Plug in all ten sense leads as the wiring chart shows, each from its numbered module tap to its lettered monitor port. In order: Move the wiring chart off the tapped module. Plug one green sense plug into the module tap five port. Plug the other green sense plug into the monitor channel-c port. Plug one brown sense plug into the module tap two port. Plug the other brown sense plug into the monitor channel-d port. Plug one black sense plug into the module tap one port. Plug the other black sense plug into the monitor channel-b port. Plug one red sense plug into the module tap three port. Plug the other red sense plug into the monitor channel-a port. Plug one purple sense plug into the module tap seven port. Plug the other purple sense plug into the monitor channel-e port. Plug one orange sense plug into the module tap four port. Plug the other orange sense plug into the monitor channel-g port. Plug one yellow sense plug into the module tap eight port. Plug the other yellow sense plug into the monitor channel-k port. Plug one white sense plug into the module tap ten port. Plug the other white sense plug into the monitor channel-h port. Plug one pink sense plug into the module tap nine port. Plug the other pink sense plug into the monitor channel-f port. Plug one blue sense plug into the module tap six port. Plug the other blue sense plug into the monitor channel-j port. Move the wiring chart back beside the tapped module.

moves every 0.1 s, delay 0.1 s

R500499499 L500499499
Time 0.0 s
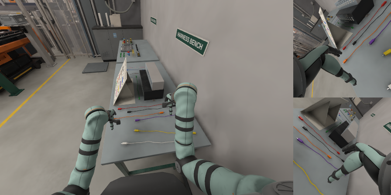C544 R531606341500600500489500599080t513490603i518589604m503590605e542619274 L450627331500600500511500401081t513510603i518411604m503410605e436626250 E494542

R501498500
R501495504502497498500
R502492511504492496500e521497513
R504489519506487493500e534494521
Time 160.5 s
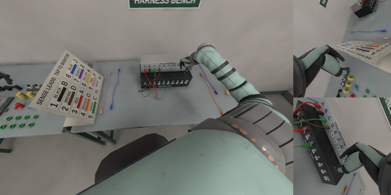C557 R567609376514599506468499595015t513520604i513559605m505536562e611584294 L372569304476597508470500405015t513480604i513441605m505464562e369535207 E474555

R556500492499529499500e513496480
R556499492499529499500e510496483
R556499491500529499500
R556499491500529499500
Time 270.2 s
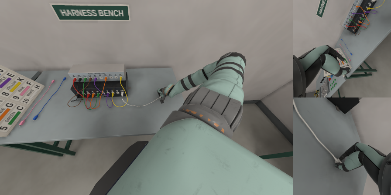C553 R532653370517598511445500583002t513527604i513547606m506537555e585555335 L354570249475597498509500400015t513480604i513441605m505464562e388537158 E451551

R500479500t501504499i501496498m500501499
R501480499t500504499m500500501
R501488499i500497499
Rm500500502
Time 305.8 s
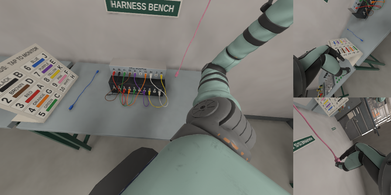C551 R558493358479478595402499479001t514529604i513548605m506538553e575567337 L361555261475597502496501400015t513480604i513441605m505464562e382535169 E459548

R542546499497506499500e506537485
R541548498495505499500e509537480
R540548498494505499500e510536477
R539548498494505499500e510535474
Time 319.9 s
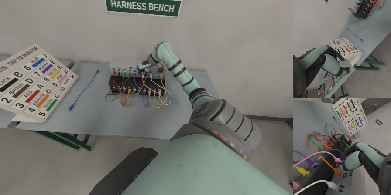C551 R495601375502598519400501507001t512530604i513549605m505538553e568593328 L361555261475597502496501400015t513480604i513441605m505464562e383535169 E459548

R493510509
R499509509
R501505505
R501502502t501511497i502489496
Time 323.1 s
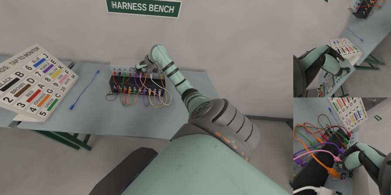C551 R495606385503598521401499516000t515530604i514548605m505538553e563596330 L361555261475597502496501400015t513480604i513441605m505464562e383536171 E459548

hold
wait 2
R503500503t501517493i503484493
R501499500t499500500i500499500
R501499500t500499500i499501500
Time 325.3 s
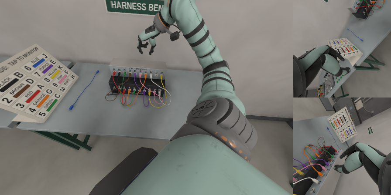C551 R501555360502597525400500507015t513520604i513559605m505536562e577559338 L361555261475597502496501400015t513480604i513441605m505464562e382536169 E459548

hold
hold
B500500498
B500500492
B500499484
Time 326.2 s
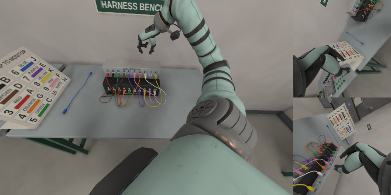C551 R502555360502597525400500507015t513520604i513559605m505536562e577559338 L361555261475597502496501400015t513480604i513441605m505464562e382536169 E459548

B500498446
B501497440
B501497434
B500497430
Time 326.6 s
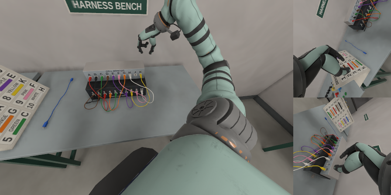C551 R501555360502597525400500507015t513520604i513559605m505536562e580559336 L361555261475597502496501400015t513480604i513441605m505464562e381536173 E459548

B500497426
B500497423
B500497421
B500497420
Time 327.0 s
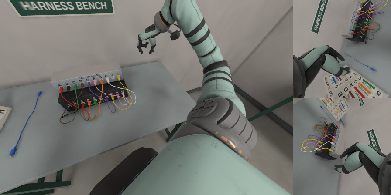C551 R502555360502597525400500507015t513520604i513559605m505536562e581559335 L361555261475597502496501400015t513480604i513441605m505464562e381535173 E459548

B500497420
B501497421
B501497422
B500496425
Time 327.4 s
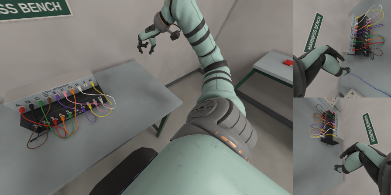C551 R501555360502597525400500507015t513520604i513559605m505536562e581559336 L361555261475597502496501400015t513480604i513441605m505464562e381536173 E459548

B500497429
B500497433
B500497437
B500498443
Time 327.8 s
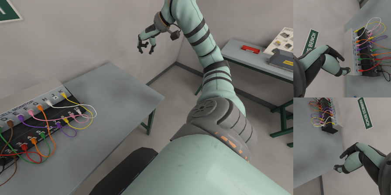C551 R502555360502597525400500507015t513520604i513559605m505536562e580559336 L361555261475597502496501400015t513480604i513441605m505464562e381535172 E459548

B500498450
B500498457
B500499465
B501499473
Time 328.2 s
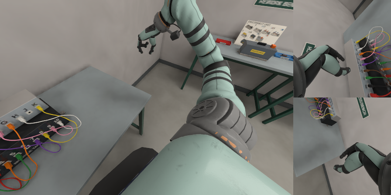C551 R501555360502597525400500507015t513520604i513559605m505536562e578559337 L361555261475597502496500400015t513480604i513441605m505464562e382536171 E459548

B501499480
B500500489
hold
hold
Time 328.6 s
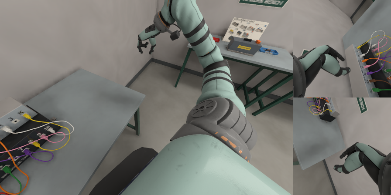C551 R501555360502597525400500507015t513520604i513559605m505536562e577559337 L361555261475597502496500400015t513480604i513441605m505464562e382535169 E459548

hold
hold
hold
E501500
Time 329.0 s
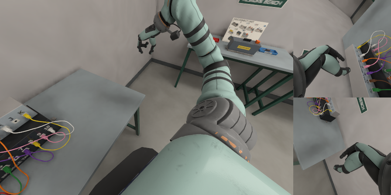C551 R501555360502597525400500507015t513520604i513559605m505536562e577559338 L361555261475597502496501400015t513480604i513441605m505464562e382536169 E459548

E510499
E529499
E556498
E586497
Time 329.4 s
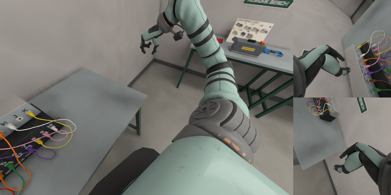C551 R511555360504597524401500514015t513520604i513559605m505536562e585559332 L364555271475597504488501401015t513480604i513441605m505464562e378536178 E463548

E612496
E635496
E651495
E661495
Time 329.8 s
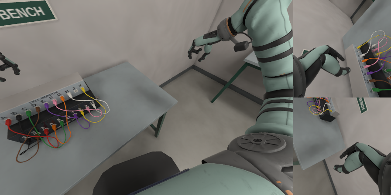C551 R573555338515597520420500560015t513520604i513559605m505536562e624559278 L401555331480597515442501418015t513480604i513441605m505464562e369536243 E492547

E663495
E659495
E648495
E631496
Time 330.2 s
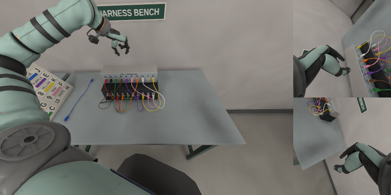C549 R629556253525597503487500599015t513520604i513559605m505536562e623560175 L504556371497597525401501484015t513480604i513441605m505464562e419536332 E537545

E607497
E579498
E548498
hold
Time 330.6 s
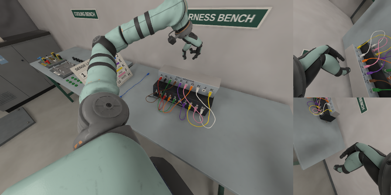C547 R629557201524597493527500596015t513520604i513559605m505536562e592561131 L559557358507597524403501524015t513480604i513441605m505464562e465537356 E560545

hold
hold
hold
hold
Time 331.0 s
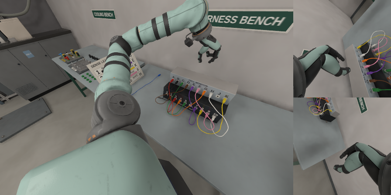C547 R628557197524597493530500595015t513520604i513559605m505536562e589561128 L563557356507597524404501527015t513480604i513441605m505464562e469537356 E562544

hold
L489505503500493500500
L478512506500485501500
L468518509499478501500
L461523512499473500500
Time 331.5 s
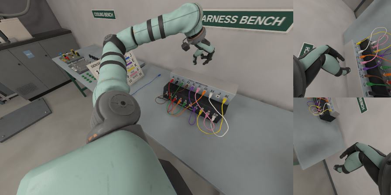C547 R628557197523597493530500596015t513520604i513559605m505536562e589561128 L555562359501597525400500506015t513480604i513441605m505464562e459534354 E562544

L458525513499471500500
L459525513499470500500
L459525514499470500500
L459526514499470500500
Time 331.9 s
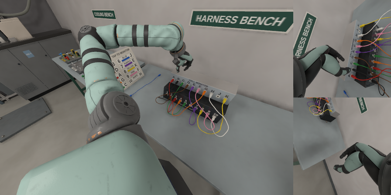C547 R628557197524597493530500596015t513520604i513559605m505536562e589561128 L534576366490597521410500456015t513480604i513441605m505464562e445524345 E562544

L459525513499470500500
L458525513499470500500
L458525514499470500500
L458525514499470500500
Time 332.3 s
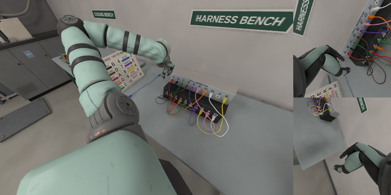C547 R628557197524597493530500596015t513520604i513559605m505536562e589561128 L518586371484598514435500424015t513480604i513441605m505464562e440517339 E562544

L458525514500470500500
L458526514500470500500
L459526514500470499500
L458525514500470499500
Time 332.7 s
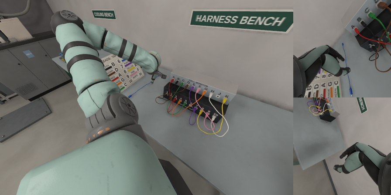C547 R628557197524597493530500596015t513520604i513559605m505536562e589561128 L497600378481598504481500402015t513480604i513441605m505464562e440515338 E562544

L458525514500470500500
L458526514500470500500
L458526514500470500500
L458526515500470500500
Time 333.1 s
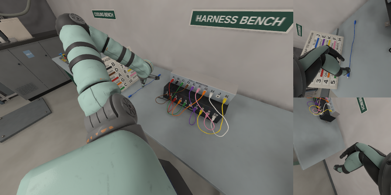C547 R628557197524597493530500596015t513520604i513559605m505536562e590561128 L478612384482598495527500404015t513480604i513441605m505464562e441518340 E562544

L457526514500470499500
L457526513501470500500
L459526513501471500500
L464526512501474500500
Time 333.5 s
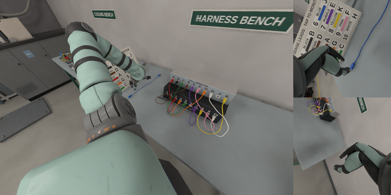C547 R628557197524597493530500596015t513520604i513559605m505536562e590561128 L462622389487599489562500422015t513480604i513441605m505464562e442524344 E562544

L477526507500483500500
L491523502500493500500
L497514500
L499505499
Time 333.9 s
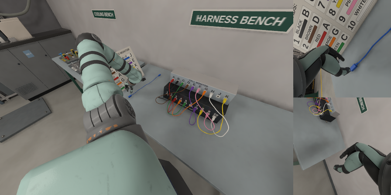C547 R628557197524597492530500596015t513520604i513559605m505536562e590561128 L456632391488598487574500433015t513480604i513441605m505464562e443532347 E562544

L500501499
hold
hold
hold
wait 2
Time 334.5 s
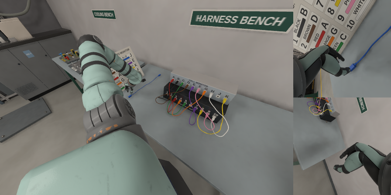C547 R628557197524597492530500595015t513520604i513559605m505536562e590561128 L456633391488599488574500433015t513480604i513441605m505464562e444532348 E562544

L501498498
hold
hold
hold
L500509497
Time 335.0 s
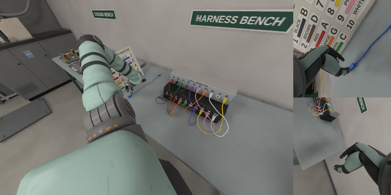C547 R628557197524597492530500595015t513520604i513559605m505536562e590561128 L456633391488599488574500433015t513480604i513441605m505464562e444532348 E562544

L501518496
L501518497
L500513498
L499507499
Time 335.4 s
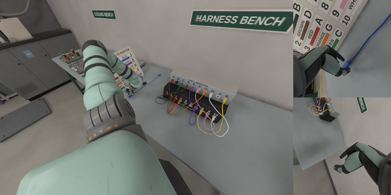C547 R628557197524597492530500596015t513520604i513559605m505536562e590561128 L457641390488598487574500433015t513480604i513441605m505464562e444538350 E562544

L499502499
hold
L500499499
L500499499
hold
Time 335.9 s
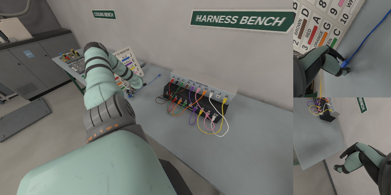C547 R628557197524597492530500595015t513520604i513559605m505536562e590561128 L457641390488599488574500433015t513480604i513441605m505464562e445539350 E562544

Lt499499500i500502500
Lt499496500i500504500
Li500504500
Li500505500
Lt500497501i500505500
Li500505500
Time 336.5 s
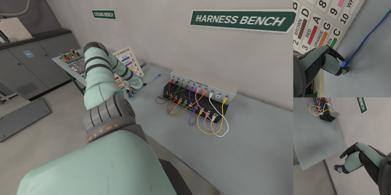C547 R628557197524597492530500595015t513520604i513559605m505536562e590561128 L457641390488599488574500433009t513477604i513446605m505464562e445539350 E562544

Lt500497500i500505500
Lt500495500i501505500
Lt500494500i501505500
Lt500497500i501506500
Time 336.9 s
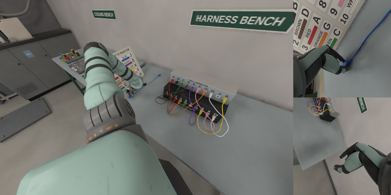C547 R628557197524597493530500595015t513520604i513559605m505536562e590561128 L457641390488599488574500433003t513473605i513451606m505464562e445539350 E562544

Lt500497499i500505499
Lt501493497i501508496m500500498
Lt501491497i501508496m500500497
Lt501488497i502510497
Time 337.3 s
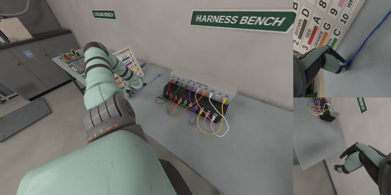C547 R628557197524597492530500595015t513520604i513559605m505536562e590561128 L457641390488599488574500433002t513473604i513453605m505464561e445539350 E562544

Lt501489497m500500497
Lm500500497
Li501510496
Lm500500497
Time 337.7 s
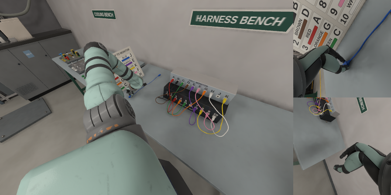C547 R628557197524597493530500595015t513520604i513559605m505536562e590561128 L457641390488599488574500433002t513472605i514453606m505464557e445539350 E562544

L499498499
L499490499
L499481499m500500498
L500479499t501491498i501509497
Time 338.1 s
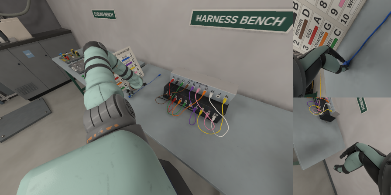C547 R628557197524597492530500595015t513520604i513559605m505536562e590561128 L457639390488599488574500433002t513472605i513453606m505464556e444536349 E562544

L500481499t501494498i501506498m500499499
L499488499t501494499m500499501
hold
Lm500500502
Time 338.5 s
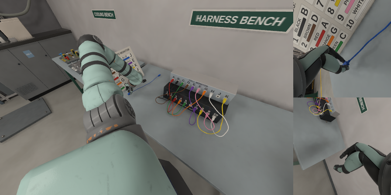C547 R628557197524597492530500595015t513520604i513559605m505536562e590561128 L457633390488599488574500433003t513473605i513452606m505463555e444532348 E562544

hold
hold
hold
L499498493500507500500t501492498i501507498
L498499486500515500500i501508498
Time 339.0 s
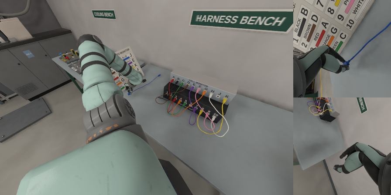C547 R628557197524597492530500596015t513520604i513559605m505536562e590561128 L457633389488599488573500431003t513473605i513452606m505463556e443531347 E562544

L498499479500522500500t501491497i501509497m500500499
L498498475501527499500t501490497i502511497m500500498
L497499473500528499500t501488496i502512496
L497499472500529499500t501487496i502513495m500500498e495486491
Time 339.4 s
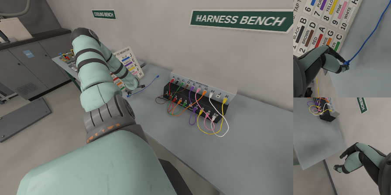C547 R628557197524597492530500595015t513520604i513559605m505536562e590561128 L456633380485599494544501410002t513472605i513452606m506463555e442524344 E562544

L497499472500530499500t502486495i503514494m500499498
L498500472500530499500t502484495i503515494
L499500472500529499500
L501499473499529499500t502485495
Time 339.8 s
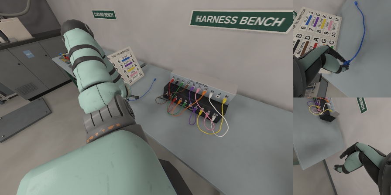C547 R629557197524597492530500595015t513520604i513559605m505536562e590561129 L456633367484599502494501400002t513471605i516453606m506462553e441519341 E562544

L508499475499530499500
L516500476500530499500
L526500477500530499500
L534499478500530500500
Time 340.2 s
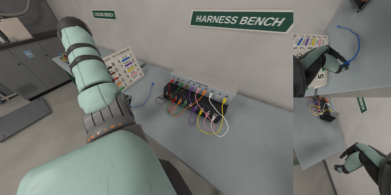C547 R629557197524597493530500595015t513520604i513559605m505536562e590561129 L461634357486599507455500411002t513471605i516452606m506462553e441519340 E562544

L539499479500530500500
L543499479500530499500
L544499479500530499500t504485495i501516493
L543499479500530499500
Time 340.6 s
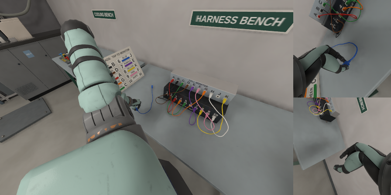C547 R629557197524597492530500595015t513520604i513559605m505536562e590561129 L479634347491599512420500440002t513471605i516452606m506462553e441522342 E562544

L543499479500531499500
L544499480500531499500
L544499480500530499500
L544499480500530500500
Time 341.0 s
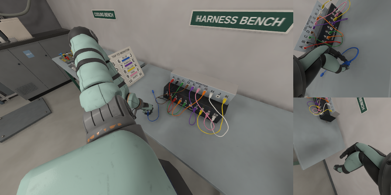C547 R629557197524597492530500595015t513520604i513559605m505536562e590561129 L498634338497599515402499482001t513471605i519453606m506462553e442529346 E562544

L544499480500530500500t505485495i497516493
L544499480500530499500
L544498479499529499500
L544497479499530499500
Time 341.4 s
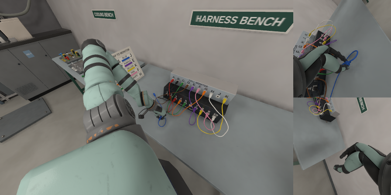C547 R629557197524597492530500595015t513520604i513559605m505536562e590561129 L518635329503599514404499528001t513471605i519453606m506462553e448541352 E562544

L544497479500530499500t506485495
L544497483499528500500
L541494497497520503500
L538489512496511504500
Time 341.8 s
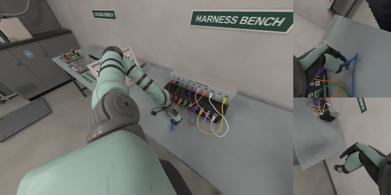C547 R628557197524597492530500595015t513520604i513559605m505536562e589561128 L540634322507599509426499567002t516472605i519453606m506462553e467546357 E562544

L536488519495506504500
L532491527499498500500
L526495534504491495500
L517498531505490494500
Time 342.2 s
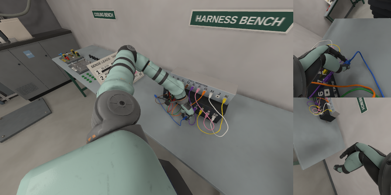C547 R628557197524597493530500595015t513520604i513559605m505536562e589561128 L554631334506599508425499566002t516472605i519453606m506462553e475547358 E562544

L509499523504493495500
L506498517503496497500
L505497513t501489496i496512495
L503498509t497492498i496508497
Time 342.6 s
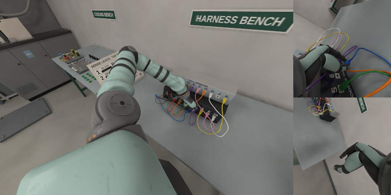C547 R628557197524597493530500595015t513520604i513559605m505536562e589561128 L558630342510599512421500561002t516472605i519453606m506462553e476548358 E562544

Lm500501501
hold
L499498500501500500500
hold
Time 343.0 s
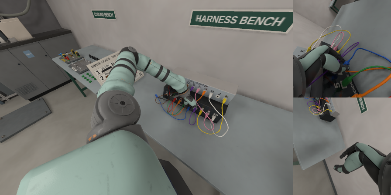C547 R628557197524597493530500596015t513520604i513559605m505536562e589561128 L559630344510599513421500561002t513473605i514453606m506463554e476548358 E562544

hold
L499499501502501498500
L499498502503503497500
L499498502
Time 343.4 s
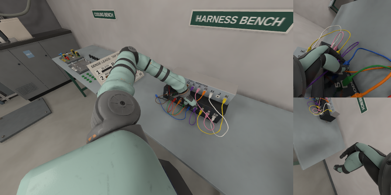C547 R628557197524597493530500595015t513520604i513559605m505536562e589561128 L559630345512598515422500563002t513473605i514453606m506463554e475548358 E562544

L500499502
L502499503
L503498504
L502498503
